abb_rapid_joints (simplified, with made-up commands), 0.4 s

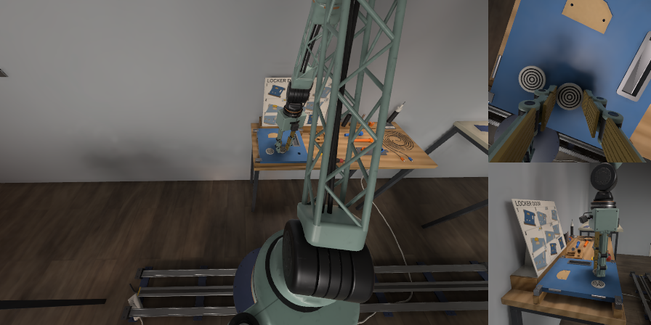R joints 35 39 124 0 18 -23, 545 -355 82, 0 0 -100, -20 -98 0, 48. Torso joints 149. Base. Camera 48 174 774, 56 -30 -77, -47 -88 0
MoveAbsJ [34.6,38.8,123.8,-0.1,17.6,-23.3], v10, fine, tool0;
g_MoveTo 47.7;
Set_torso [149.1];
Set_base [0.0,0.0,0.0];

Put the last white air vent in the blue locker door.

MoveAbsJ [34.6,39.5,124.0,-0.1,16.6,-23.2], v30, fine, tool0;
g_MoveTo 38.0;
Set_base [-0.1,-0.2,0.0];
